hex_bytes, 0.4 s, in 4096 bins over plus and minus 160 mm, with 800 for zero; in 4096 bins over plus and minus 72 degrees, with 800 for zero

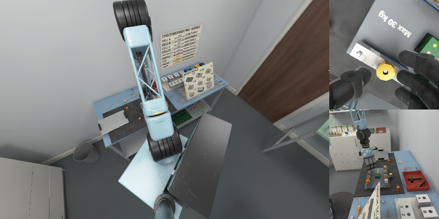R -132 872 619, 1 100 1, 49 -1 87, 36, tips 0 -30 176, 30 28 178, 0 29 178, -30 28 178. Base. Camera 968, 0 82 57, 100 0 0

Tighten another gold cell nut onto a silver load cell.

7F380C7FE80480D2B2C36800800800800800800800800800800800800800800800
